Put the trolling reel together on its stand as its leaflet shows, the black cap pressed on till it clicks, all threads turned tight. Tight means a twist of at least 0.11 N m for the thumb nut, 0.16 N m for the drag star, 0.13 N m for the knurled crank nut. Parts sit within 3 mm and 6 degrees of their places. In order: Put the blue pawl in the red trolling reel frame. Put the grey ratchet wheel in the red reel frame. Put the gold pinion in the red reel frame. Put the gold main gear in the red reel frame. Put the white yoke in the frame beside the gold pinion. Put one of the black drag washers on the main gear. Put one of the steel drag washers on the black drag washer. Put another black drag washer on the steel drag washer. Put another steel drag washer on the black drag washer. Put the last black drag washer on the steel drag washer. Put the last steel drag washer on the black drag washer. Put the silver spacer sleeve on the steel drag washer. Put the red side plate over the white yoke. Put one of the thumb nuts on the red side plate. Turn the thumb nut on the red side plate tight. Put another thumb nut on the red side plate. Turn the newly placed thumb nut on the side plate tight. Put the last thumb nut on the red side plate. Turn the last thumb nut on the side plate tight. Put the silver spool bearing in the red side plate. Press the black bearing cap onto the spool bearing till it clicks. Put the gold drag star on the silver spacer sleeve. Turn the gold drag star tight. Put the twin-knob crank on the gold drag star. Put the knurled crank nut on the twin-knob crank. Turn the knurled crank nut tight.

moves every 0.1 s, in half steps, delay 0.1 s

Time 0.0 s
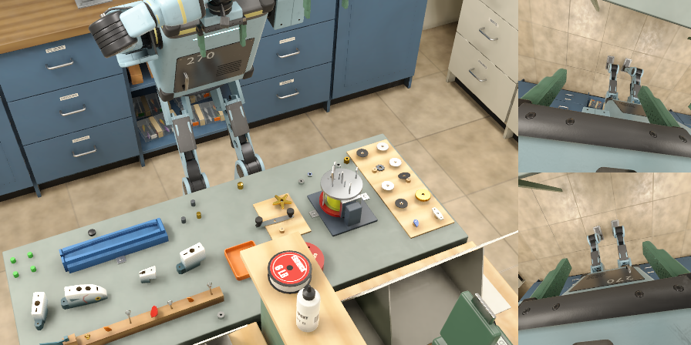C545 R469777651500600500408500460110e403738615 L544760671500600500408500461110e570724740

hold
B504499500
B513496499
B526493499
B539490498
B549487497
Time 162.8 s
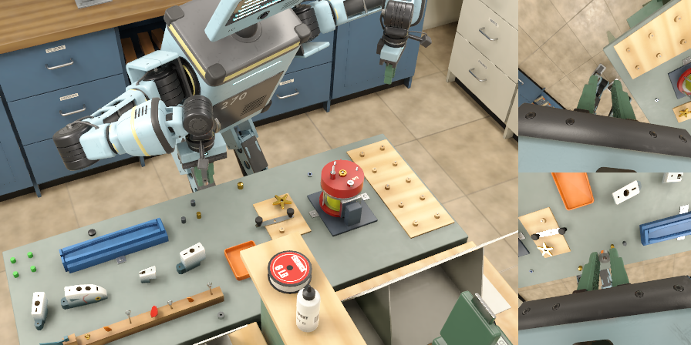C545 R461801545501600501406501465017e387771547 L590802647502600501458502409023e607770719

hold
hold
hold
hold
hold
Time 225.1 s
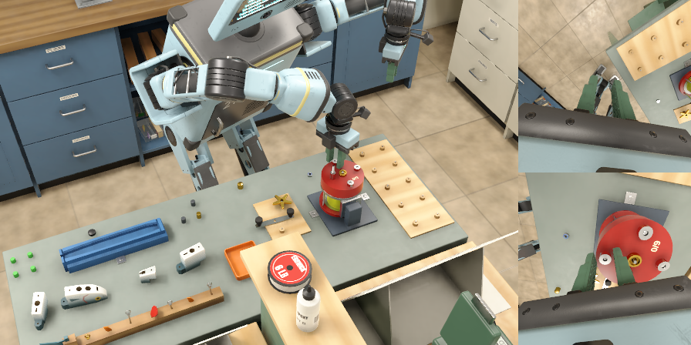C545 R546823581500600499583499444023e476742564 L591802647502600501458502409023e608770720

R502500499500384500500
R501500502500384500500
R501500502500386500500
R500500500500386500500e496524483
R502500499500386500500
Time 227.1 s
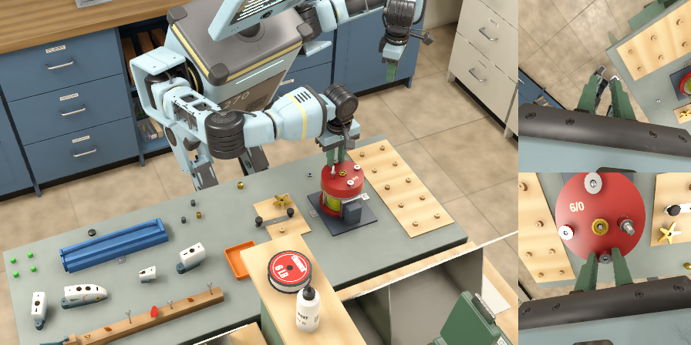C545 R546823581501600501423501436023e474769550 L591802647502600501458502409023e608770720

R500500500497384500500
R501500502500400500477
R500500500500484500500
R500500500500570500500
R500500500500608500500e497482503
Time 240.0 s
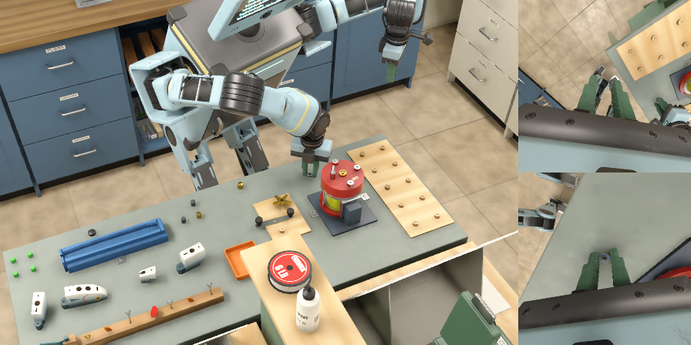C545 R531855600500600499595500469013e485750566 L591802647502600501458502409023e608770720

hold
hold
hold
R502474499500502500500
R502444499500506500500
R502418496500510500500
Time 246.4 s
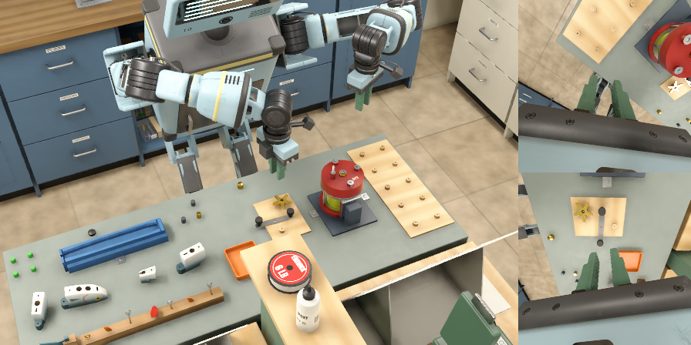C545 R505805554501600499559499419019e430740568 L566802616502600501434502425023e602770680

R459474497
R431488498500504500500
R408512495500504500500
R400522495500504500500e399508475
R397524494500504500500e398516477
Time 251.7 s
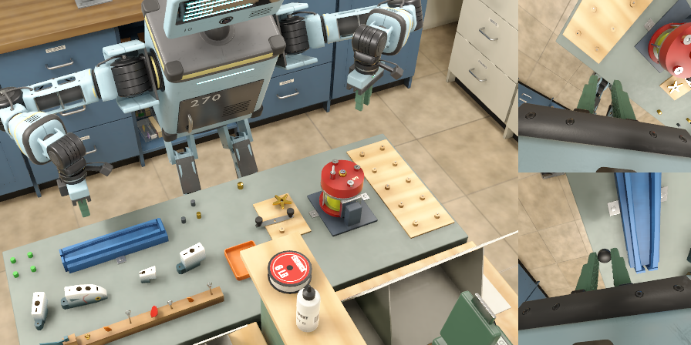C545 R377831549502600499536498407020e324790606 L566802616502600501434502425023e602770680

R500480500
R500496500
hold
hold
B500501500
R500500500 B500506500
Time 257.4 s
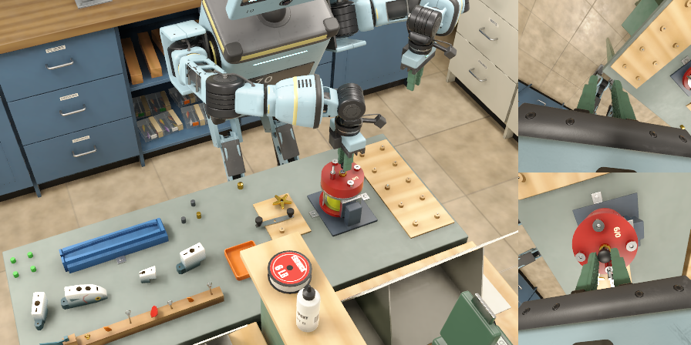C545 R550817571501600499537499407020e473762579 L605802637502600501435502424023e641770702

hold
hold
R499502498
R499504498501500502500
R497506500
R497508500
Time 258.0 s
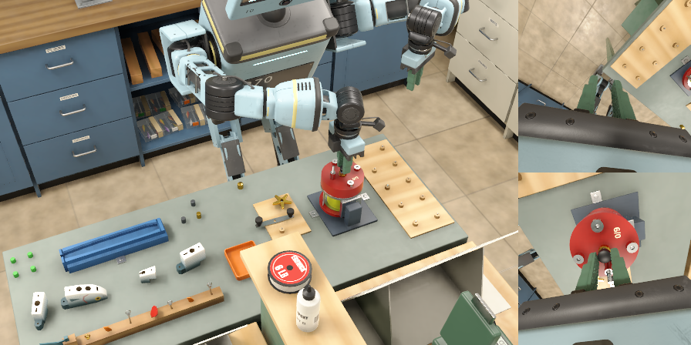C545 R550818571500600500537500407020e473763579 L605802637502600501435502424023e641770702

R499508498
R500508500
R500506500
hold
hold
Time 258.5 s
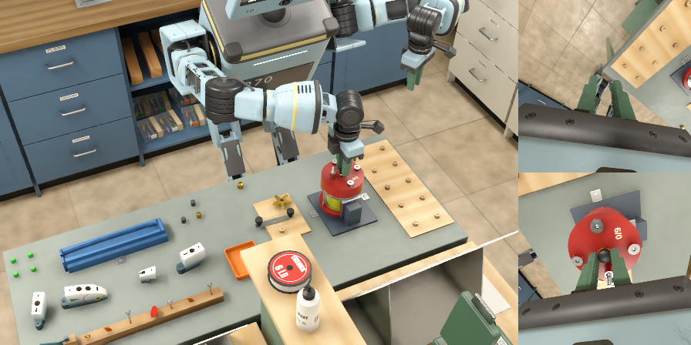C545 R550820571500600500537500407020e473764578 L605802637502600501435502424023e641770702

R500504500
R500508500
R500512500
R500514500
R500514500
hold
R500514500
hold
R500512500
R500506500
R500498500
R500496500
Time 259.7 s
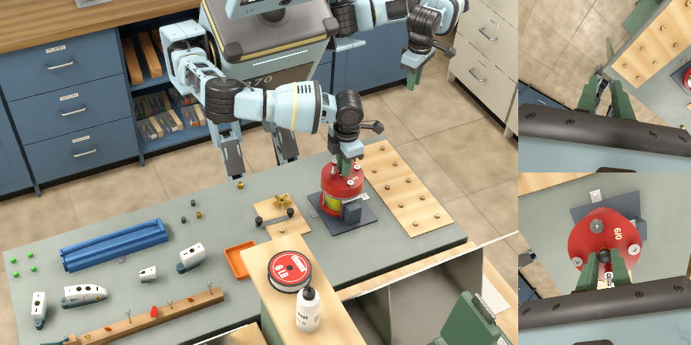C545 R550820570501600499537499407020e473764578 L605802637502600501435502424023e641770702

hold
hold
R500500500
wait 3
R500500500500500500510
R500500500500500500506
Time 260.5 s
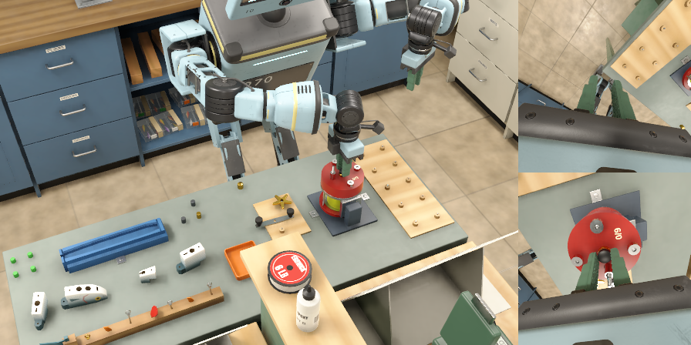C545 R550820570501600499537499407020e473764578 L605802637502600501435502424023e641770702

hold
hold
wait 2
R497474500500490500500
R492448499500480500525
R467438501500468500500
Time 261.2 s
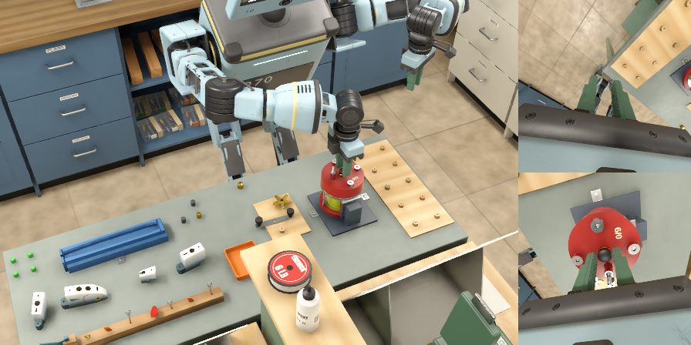C545 R549816570501600499542499409026e472761579 L605802637502600501435502424023e641770702

R440446503500456500500
R419470502500452500500
R407500504500452500500
R406524505500450500500
R411540506498450501500
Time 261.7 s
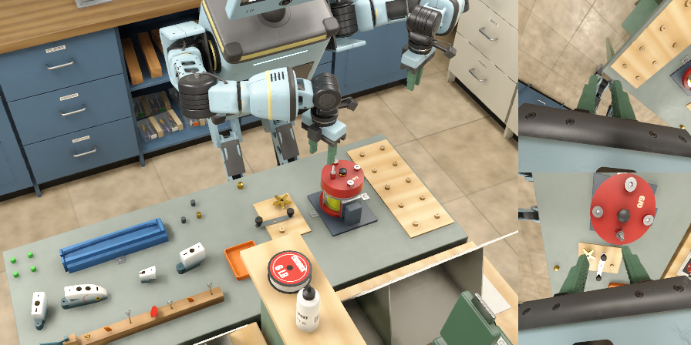C545 R530809572501600499576498435051e449760574 L605802637502600501435502424023e641770702

R421558505500452503500
R434572505501452502500
R451584504501452502500
R464590501501452502500
R477588501500456500500e482544494
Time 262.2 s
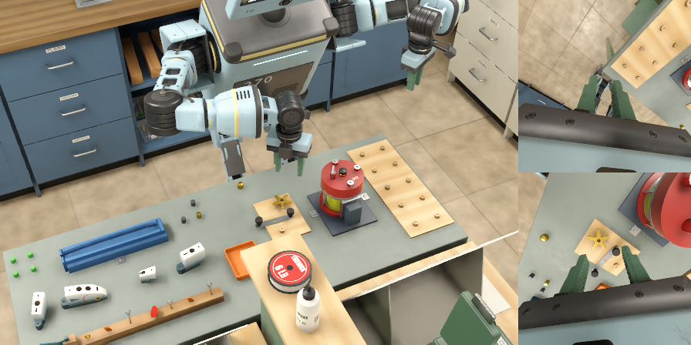C545 R512828573501600499597499476051e434772571 L605802637502600501435502424023e641770702

R488582502500460500500e489534496
R496562501500468500500e497528497
R499542498500478500500
R498526501500490500500
hold
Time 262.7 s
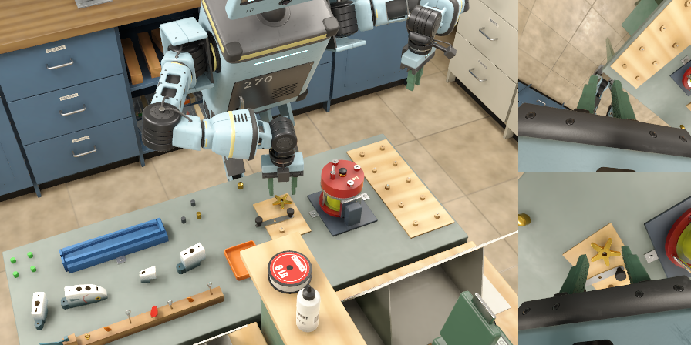C545 R509846573500600500600500507051e433779570 L605802637502600501435502424023e641770702

R500500500500500500500
hold
hold
R498510501
R497522503501500502500
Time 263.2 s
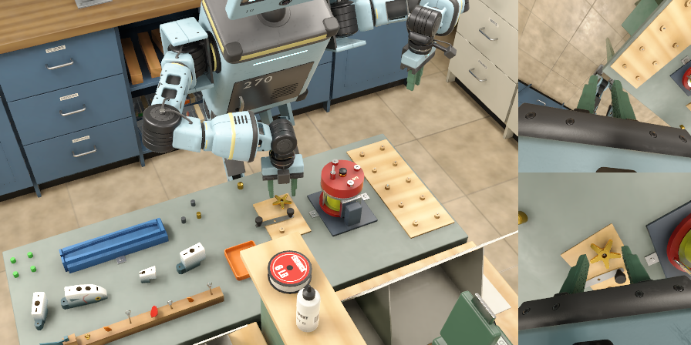C545 R509847573501600500600499507051e432779570 L605802637502600501435502424023e641770702

R497528500
R499524498
R500514500
hold
R500500500
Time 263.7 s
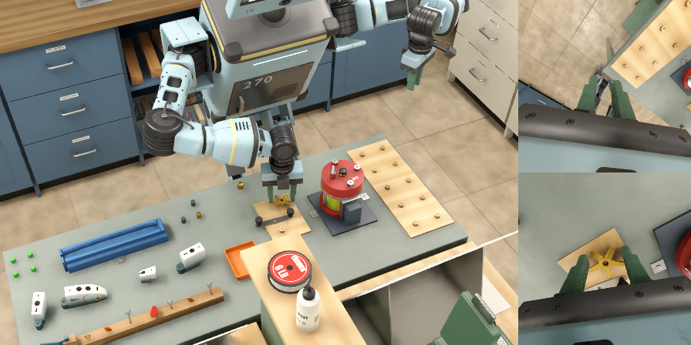C545 R509851573500600500600500507051e433782570 L605802637502600501435502424023e641770702

R500500500500500500460
R500500500500500500460
R500500500500500500460
R500500500500500500463
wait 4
R500476500500490500500
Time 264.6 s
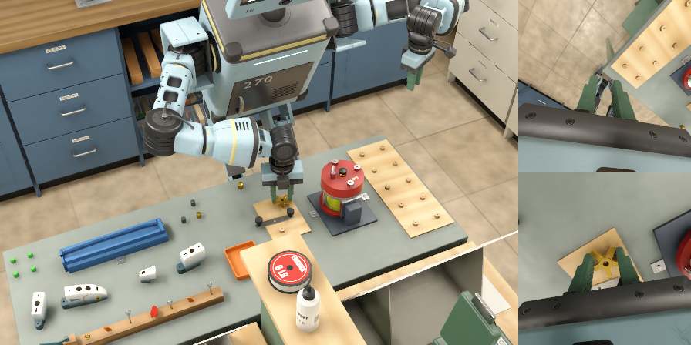C545 R509851573500600500600500507034e433782570 L605802637502600501435502424023e641770702

R502448499500476500500
R507424499500460500500
R513410500500444500500
R523404497500438500500
R535408495500436500500
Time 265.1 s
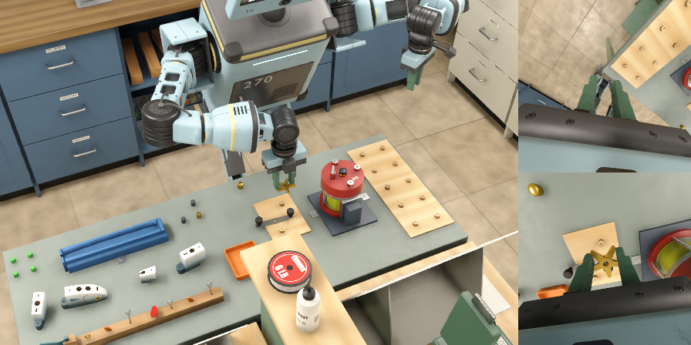C545 R512830573500600500588500547034e434773571 L605802637502600501435502424023e641770702

R548416492500436500500
R559422490500436500500
R572434490500436500500
R581446488500438500500
R581462488499442498500
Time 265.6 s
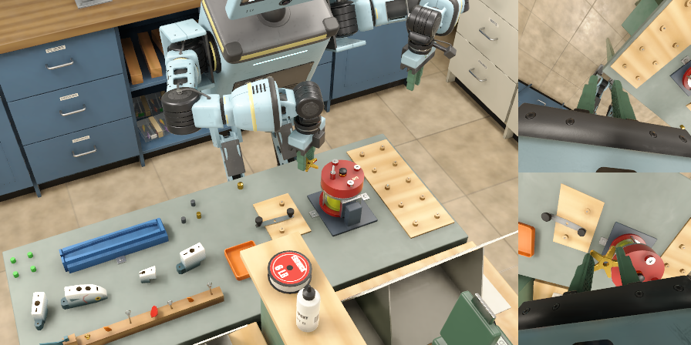C545 R527811571500600501550499587034e447767572 L605802637502600501435502424023e641770702

R574476489499448498500
R550500492499460498500
R526520497499474498500
R509518498499486498500
R502506499
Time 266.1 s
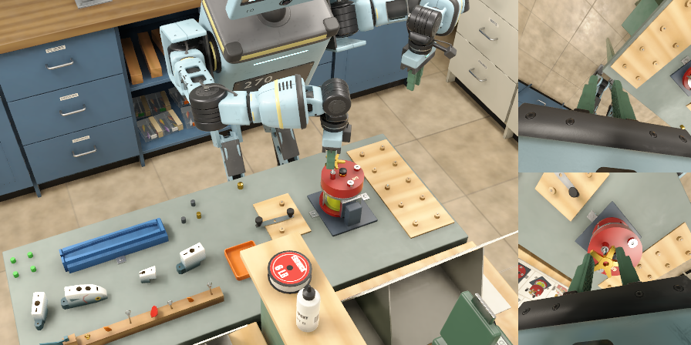C545 R541810568501600500513499599034e464767575 L605802637502600501435502424023e641770702

hold
hold
R499502498
R496506498
R497508500500500503500
R498508501
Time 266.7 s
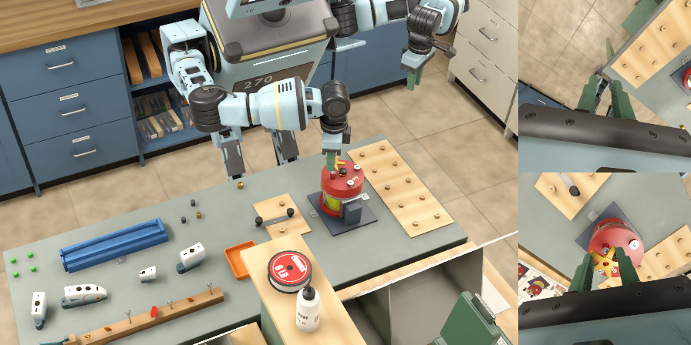C545 R540811568500600500513500599034e464767574 L605802637502600501435502424023e641770702

R500510500500500500500
R500510500
R500510500
R500510500e497498500
R500510500
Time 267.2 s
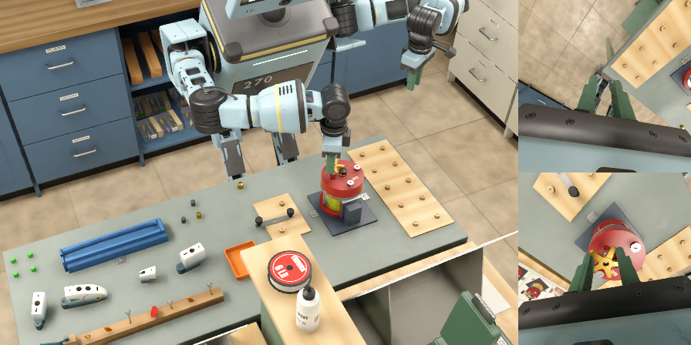C545 R540814568500600500513500599034e464768574 L605802637502600501435502424023e641770702

R500508500
R500508500
R500510500
R500510500
R500510500
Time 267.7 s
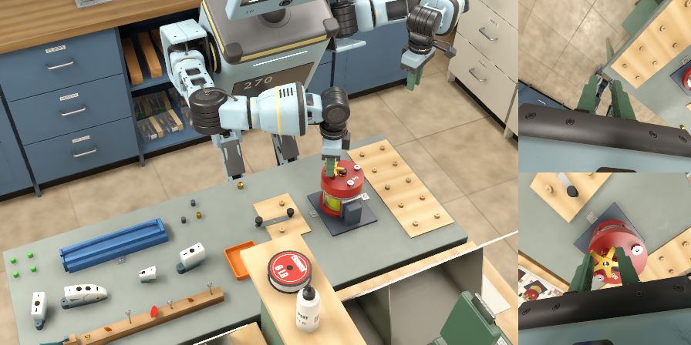C545 R541816568500600500513500599034e464769574 L605802637502600501435502424023e641770702

hold
R500502500
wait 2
R501502502500546500500
R502502506500594500500
R505502506500612500500
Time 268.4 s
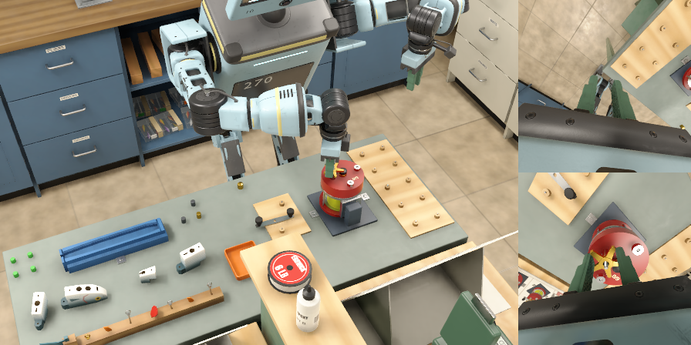C545 R541817569500600500537500593034e464769574 L605802637502600501435502424023e641770702

R505502506500614500500
R507502505500614500500e504484505
R507502502500616500500e508482506
R508502501500616500500
R507502499500616500500
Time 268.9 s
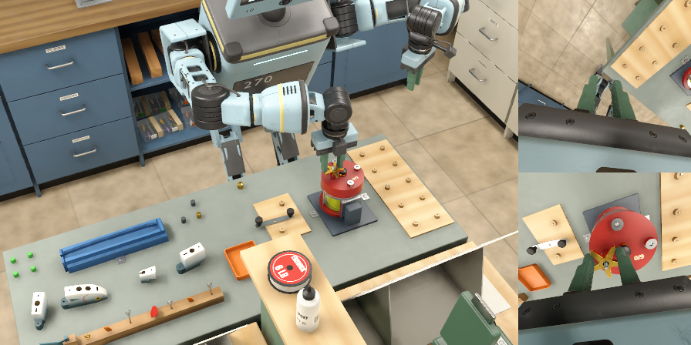C545 R542817570500600500598500521034e465766575 L605802637502600501435502424023e641770702

R507502496500614500500
R506502495500614500500e509482508
R505502493500616500500e508478509
R502502493498610501500
R501502494498570501500
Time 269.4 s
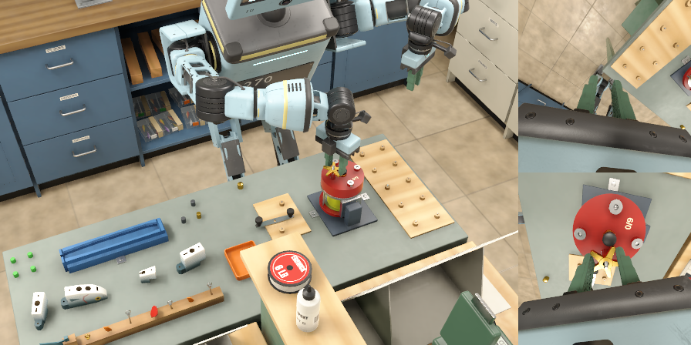C545 R545817569501600500554499416034e468761577 L605802637502600501435502424023e641770702

R499502498500526500500
hold
hold
R500500500500500500500
hold
hold
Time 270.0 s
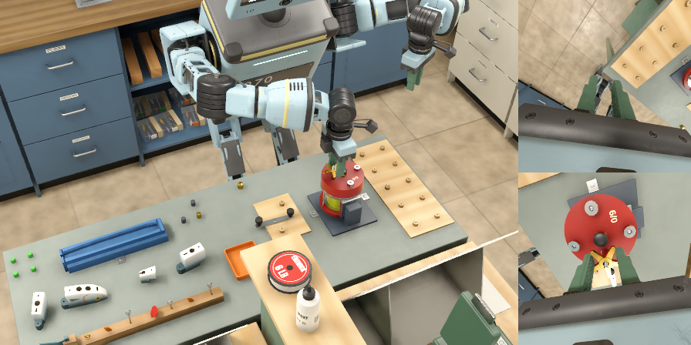C545 R545817568501600500534499406034e468760578 L605802637502600501435502424023e641770702

hold
R500500500500500500526
hold
hold
hold
hold
